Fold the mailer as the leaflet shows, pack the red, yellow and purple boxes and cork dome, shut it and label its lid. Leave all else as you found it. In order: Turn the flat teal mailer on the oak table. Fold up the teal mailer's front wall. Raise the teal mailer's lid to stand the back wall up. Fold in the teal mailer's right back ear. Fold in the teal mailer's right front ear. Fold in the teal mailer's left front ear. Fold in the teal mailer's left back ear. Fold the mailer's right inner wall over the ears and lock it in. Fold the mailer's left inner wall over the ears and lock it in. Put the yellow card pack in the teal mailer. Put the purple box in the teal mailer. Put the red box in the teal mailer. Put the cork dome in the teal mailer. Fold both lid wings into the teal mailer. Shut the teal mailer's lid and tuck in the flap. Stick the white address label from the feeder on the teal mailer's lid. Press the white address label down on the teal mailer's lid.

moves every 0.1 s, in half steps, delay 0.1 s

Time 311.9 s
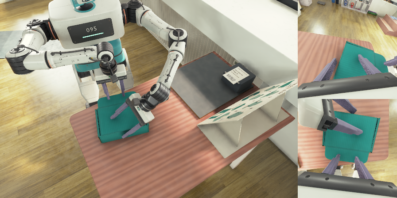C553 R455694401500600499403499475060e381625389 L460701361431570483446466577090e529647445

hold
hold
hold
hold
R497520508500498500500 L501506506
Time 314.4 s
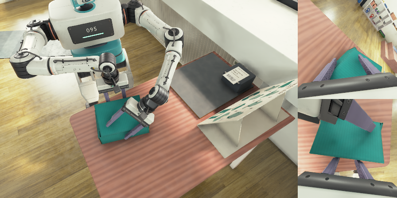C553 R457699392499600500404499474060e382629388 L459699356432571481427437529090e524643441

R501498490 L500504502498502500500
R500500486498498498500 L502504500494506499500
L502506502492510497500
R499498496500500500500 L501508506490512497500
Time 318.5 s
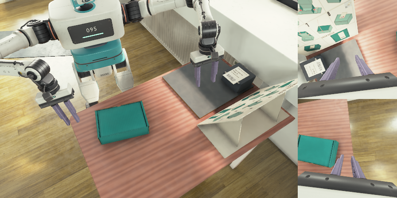C553 R414687360520596479405513471030e328629394 L564681410516598490406512468064e550621491

L630526571534468472500
L605520558527474475500
L575514542520482482500
L540508521511490489500
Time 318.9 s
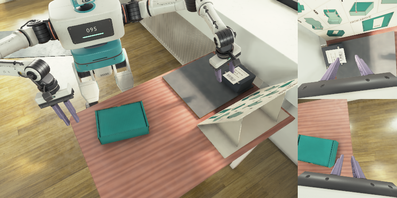C553 R414687360520596478405513471030e328629394 L591686425532593517419536453064e549623486

L513504506
hold
hold
hold
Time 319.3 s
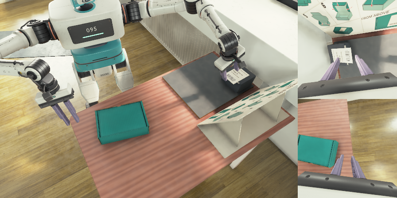C553 R414687360520596478405513471030e329629394 L597687428535591523423542451064e549623484

L512516504e504514502
L525534509e507528505
L528544514
L526538514
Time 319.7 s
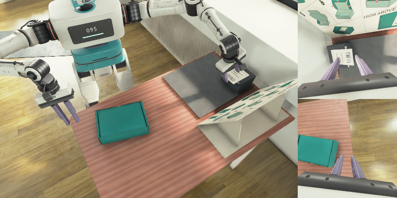C553 R414687360520596479405513471030e329629394 L600692429535591523423542452064e550626484

L519516512
L515496510500502500495
L511482507
L511478507500500498480
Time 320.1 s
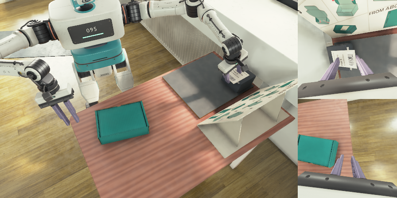C553 R414687360520596479405513471030e329629394 L603694431535591522422541452064e551629485

L509482507
L509488507502498498470
L509494507
L507494505500500498485
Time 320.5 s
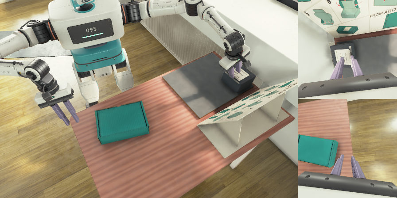C553 R414687360520596478405513471030e329629394 L604689431535591522423541452028e550627485

L502494502500500498500
L500492500500500498487
L496494498
L496496498500500500500
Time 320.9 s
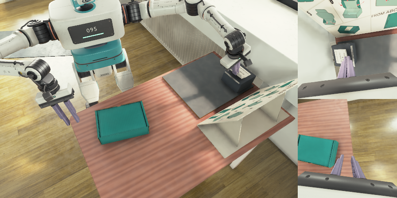C553 R414687360520596479405513471030e329629394 L604688431536591522423542452000e550627485

L498494500497500506500
L498488498495500509500
L504472502493500511500
L513460508493500511500
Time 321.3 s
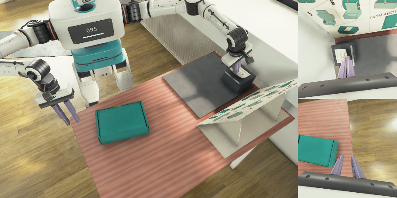C553 R414687360520596478405513471030e329629394 L604686431531593520421537451000e550626486

L524454515493500511500
L526450517493500511500
L522446515495500507500
L513448508498500504500
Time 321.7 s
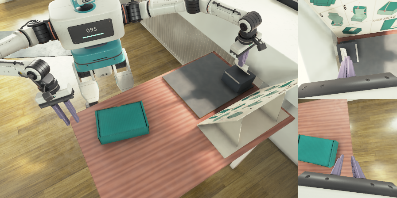C553 R414687360520596478405513471030e329629394 L609675435523596514418527449000e550624485

L506468503500500502500
hold
L502500500
hold
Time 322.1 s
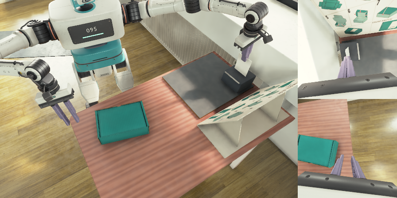C553 R414687360520596479405513471030e329629394 L610669435521597514418526449000e548622482

L500500500
L494500497500502500500
L466500485496514499500e509494537
L431500469494526501500e511496558
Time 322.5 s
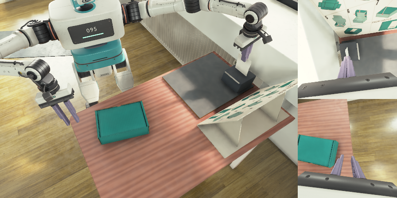C553 R414687360520596479405513471030e329629394 L609669434522597513417526450000e548622482

L397500454492538503500e510504560
L372500443489548505500e510510550
L363498440487552504500e508510535
L361498440489552505500e502502516
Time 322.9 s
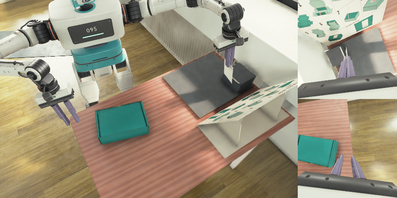C553 R414687360520596479405513471030e329629394 L585669424523597499405522477000e550622494

L361500440492552503500e498494498
L361498438494552501500e494488481
L363498438496550498500e490480466
L363500438499548496500e486476452
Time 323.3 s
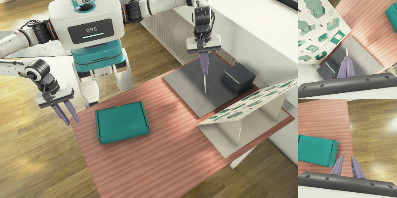C553 R414687360520596479405513471030e329629394 L555669411520597486403522513000e550621495

L361502440499548494500e479472441
L363502438499548492500e472470432
L363502438497548490500e465470427
L363502440495548489500e459472424
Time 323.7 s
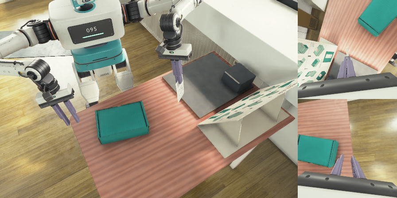C553 R414687360519596478405513471030e329629394 L525669398520595478416529546000e546615482

L365506440492546487500e453474425
L365506438488546484500e447476425
L363510438482546482500e441480426
L363510438478546481500e437482429
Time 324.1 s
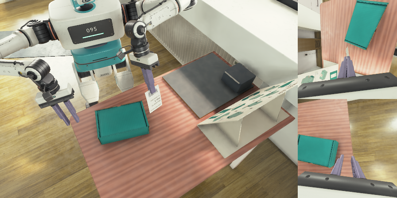C553 R414687360519596478405513471030e329629394 L495670385522591464440541569000e535609465

L363512438474544481500e430488430
L367512440472542480500e426492436
L389510451476536483500e434496449
L422506466481526488500e452498466
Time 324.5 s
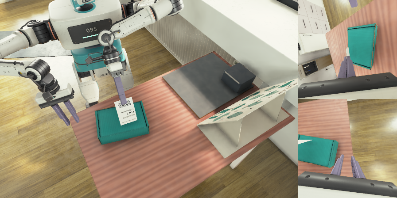C553 R414687360519596479405513471030e329629394 L466673373520579442472561574000e519605450

L460502481491514495500
hold
hold
hold
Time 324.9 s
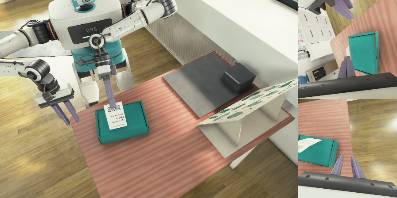C553 R414687360520596478405513471030e329629394 L459673370518575436481566572000e512605445

L500500500
hold
L500504500
L499520504
L497534508
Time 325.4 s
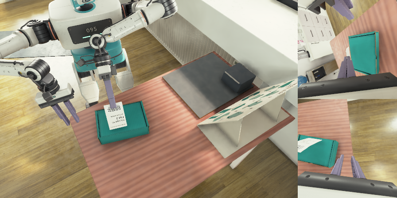C553 R414687360520596479405513471030e329629394 L459674370517575436481567572000e512605445

L497534510
L496528512
L496522516
L495522522
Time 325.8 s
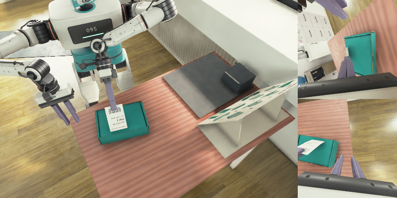C553 R414687360520596479405513471030e329629394 L458681372517575436481567572000e512608443

L495526522
L495530522
L496534518
L496534516
